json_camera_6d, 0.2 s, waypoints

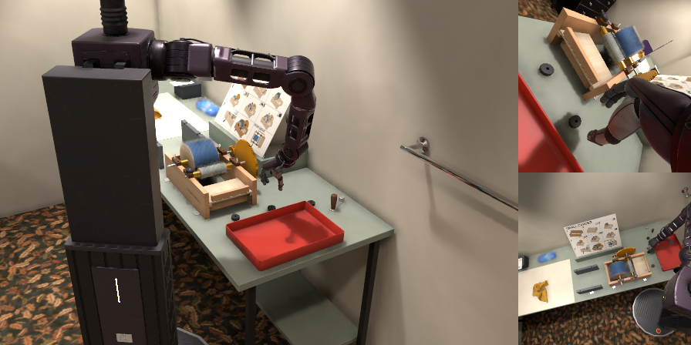R 46 40 1751, 9 81 57, -73 -33 59, 49, tips 12 9 105, 20 70 105, 5 70 105, -8 34 55, -18 33 50. Base. Camera 963, 1 -88 -47
{"arm": {"position": [0.046, 0.040, 1.751], "rotation": [-0.672, 0.477, -0.566, -0.735, -0.334, 0.590], "gripper": 0.049, "thumb": [0.012, 0.009, 0.105], "index": [0.020, 0.070, 0.105], "middle": [0.005, 0.070, 0.105], "ring": [-0.008, 0.034, 0.055], "little": [-0.018, 0.033, 0.050]}, "base": [0.000, 0.000, 0.000]}

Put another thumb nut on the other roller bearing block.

{"arm": {"position": [0.043, 0.088, 1.791], "rotation": [-0.662, 0.483, -0.573, -0.742, -0.318, 0.590], "gripper": 0.049, "thumb": [0.012, 0.008, 0.105], "index": [0.020, 0.070, 0.105], "middle": [0.005, 0.070, 0.105], "ring": [-0.008, 0.034, 0.056], "little": [-0.018, 0.033, 0.050]}, "base": [0.000, 0.000, 0.000]}
